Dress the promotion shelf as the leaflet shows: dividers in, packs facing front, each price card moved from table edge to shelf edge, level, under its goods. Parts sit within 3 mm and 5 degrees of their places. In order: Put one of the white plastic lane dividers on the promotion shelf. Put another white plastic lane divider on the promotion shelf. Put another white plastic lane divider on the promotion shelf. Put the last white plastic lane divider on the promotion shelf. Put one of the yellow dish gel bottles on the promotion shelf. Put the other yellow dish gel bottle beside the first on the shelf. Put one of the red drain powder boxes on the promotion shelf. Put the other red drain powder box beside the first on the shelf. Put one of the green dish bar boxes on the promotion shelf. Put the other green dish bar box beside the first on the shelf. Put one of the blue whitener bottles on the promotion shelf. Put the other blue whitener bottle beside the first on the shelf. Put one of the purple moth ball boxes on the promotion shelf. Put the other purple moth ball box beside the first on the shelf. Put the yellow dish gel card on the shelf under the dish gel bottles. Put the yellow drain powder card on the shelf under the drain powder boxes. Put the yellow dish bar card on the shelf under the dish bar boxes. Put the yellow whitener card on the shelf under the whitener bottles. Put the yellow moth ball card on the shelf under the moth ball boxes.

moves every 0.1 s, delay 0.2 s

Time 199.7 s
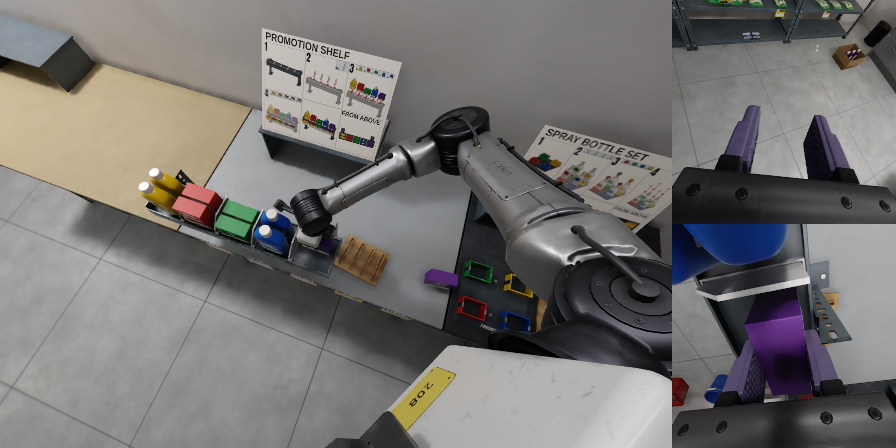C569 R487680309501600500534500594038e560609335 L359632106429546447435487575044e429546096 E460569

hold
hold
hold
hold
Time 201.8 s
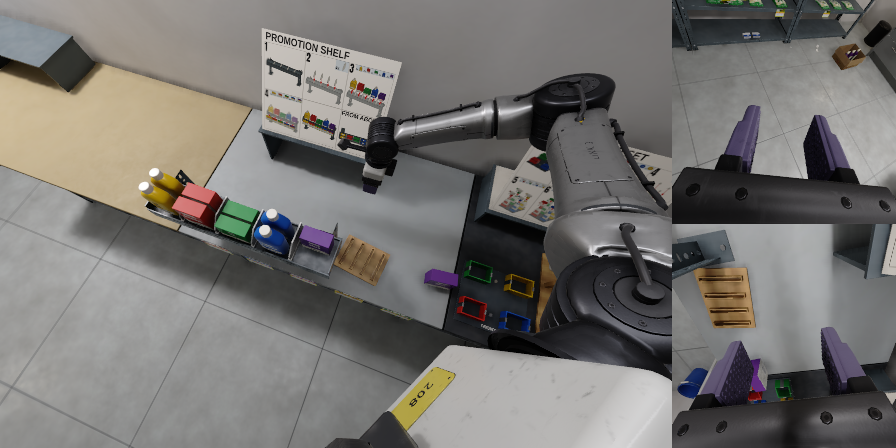C569 R527675352501600500531500595066e597592336 L359631106429546447435487575044e429546096 E460569

R552511506500499500500
R551511492
R547511477500499500500
R540510465
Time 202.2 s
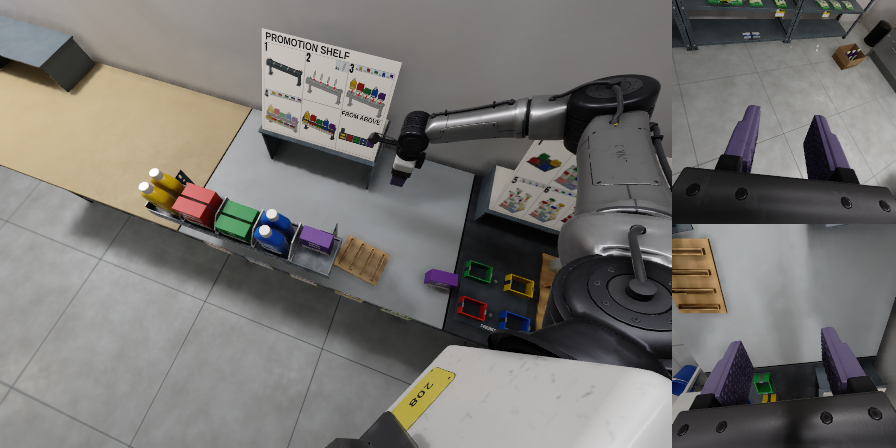C569 R550680360500600500529500596066e609588331 L359632106429546447435487575044e429546096 E460569

R534510457500499500500
R528508453500498500500
R524508450
R522508449
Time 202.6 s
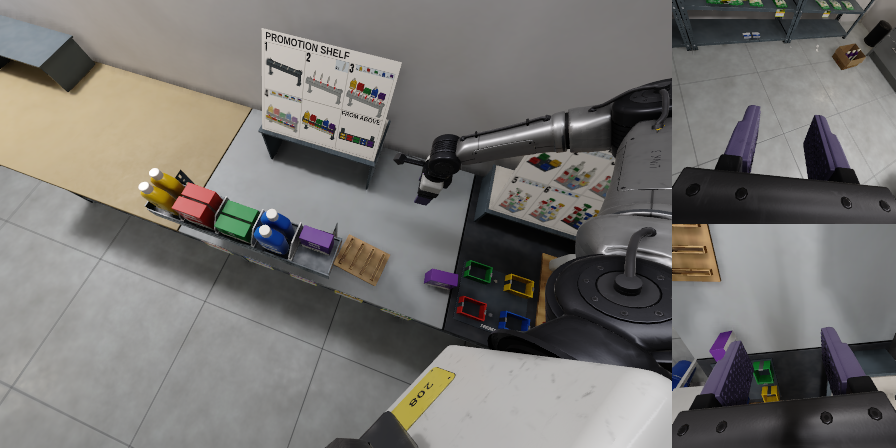C569 R567684345500600500528500596066e622583324 L359631106429546447435487575044e429546096 E460569

R521510449500499500500
R520512450
R519516450499499500500
R519521452499499501500
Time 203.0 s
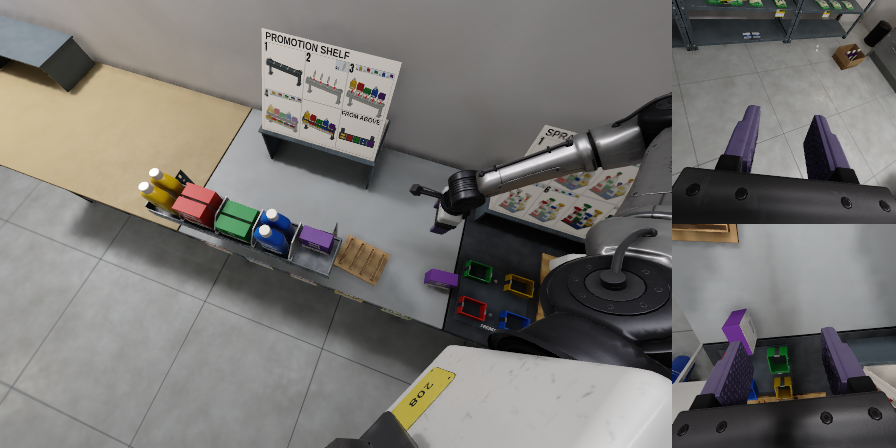C569 R575687326500600500526500596066e628579319 L359631106429546447435487575044e429546096 E460569

R519526454e496515500
R517532457500499500500e491523503
R513539464500499500500
R512544470
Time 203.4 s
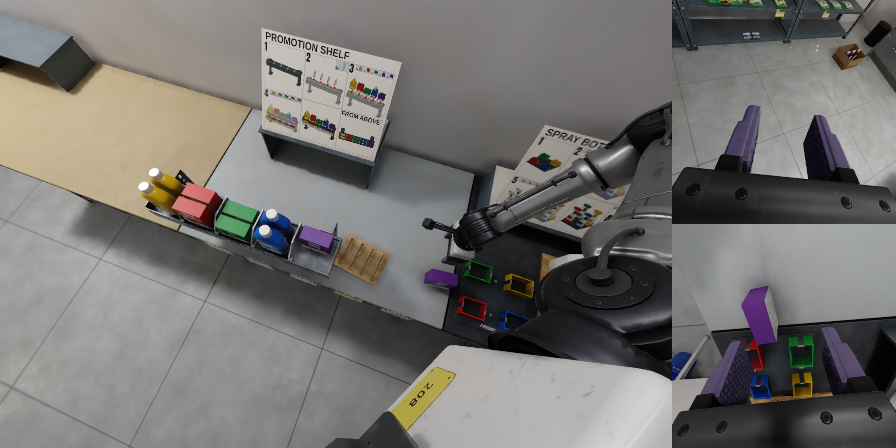C569 R585698303500600500525500597066e629583317 L359632106429546447435487575044e429546096 E460569

R509546479
R505542487
R501532494
R501520498
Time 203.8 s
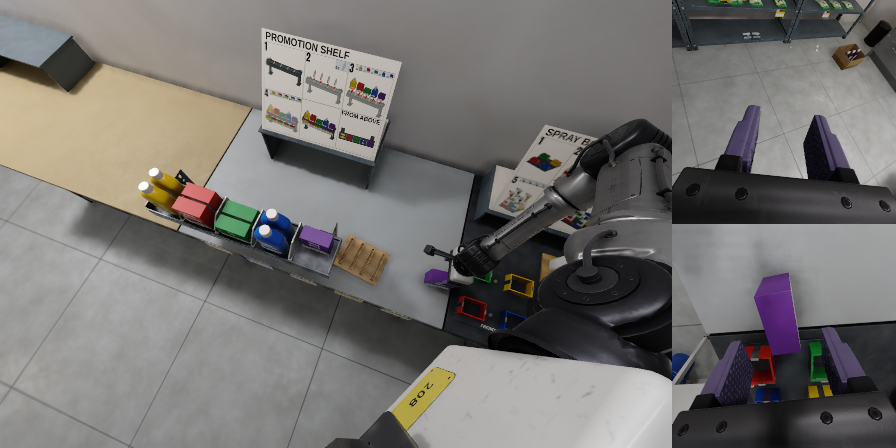C569 R589716292500600500524500597066e624598317 L359631106429546447435487575044e429546096 E460569

hold
hold
hold
R500500500
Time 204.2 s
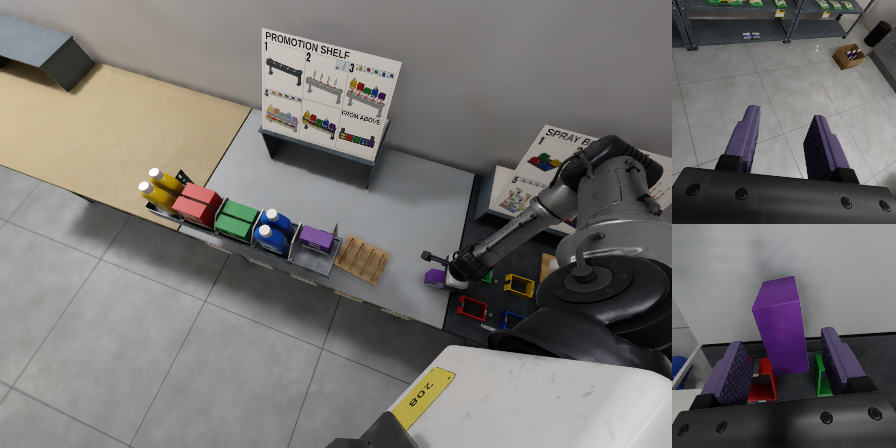C569 R590724291500600500524500597066e620606316 L359631106429546447435487575044e429546096 E460569

R500503500
R501510501
R501515500500499500500
R501515500
R500511500
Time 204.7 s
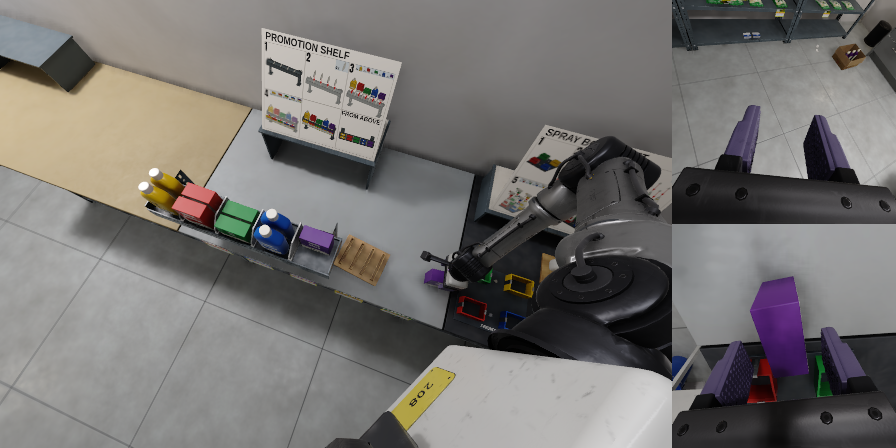C569 R590724291500600500524500597066e620607316 L359631106429546447435487575044e429546096 E460569

R500506500
hold
hold
hold
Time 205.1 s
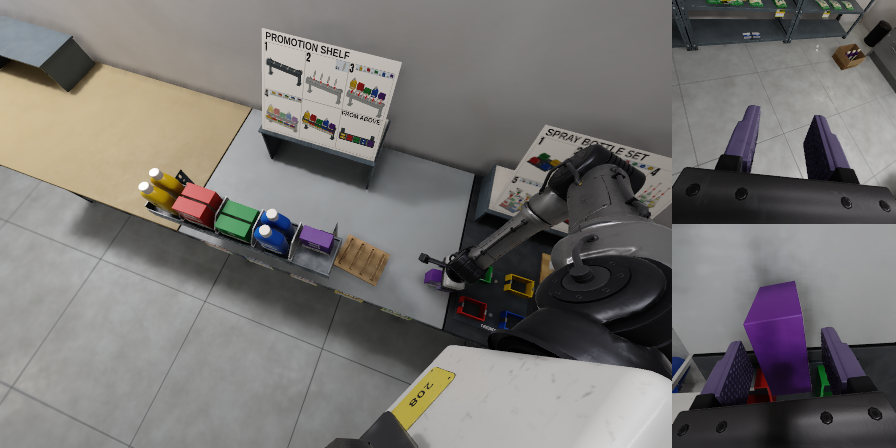C569 R590730291500600500523500597066e618611315 L359631106429546447435487575044e429546096 E460569

R500500500500500500460
R500500500500500500460
R500500501500500500460
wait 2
R500500500500500500460
R500500500500500500460
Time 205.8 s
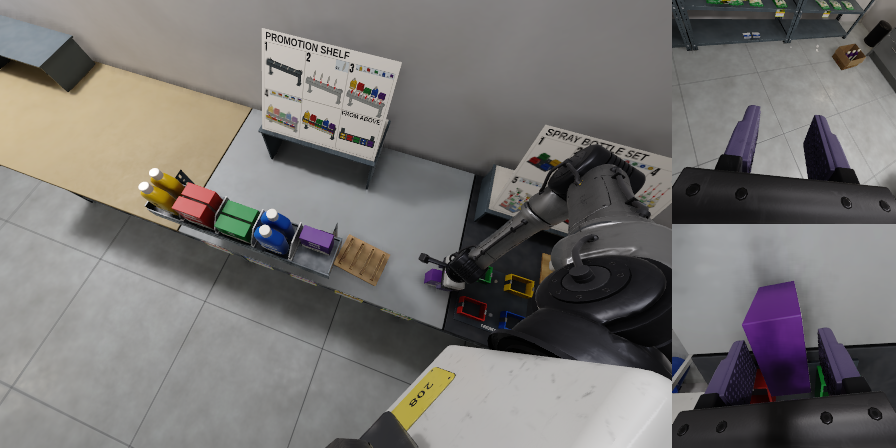C569 R590730291500600500523500597056e618611315 L359631106429546447435487575044e429546096 E460569

R500500500500500500460
hold
hold
R500495500
R500486500
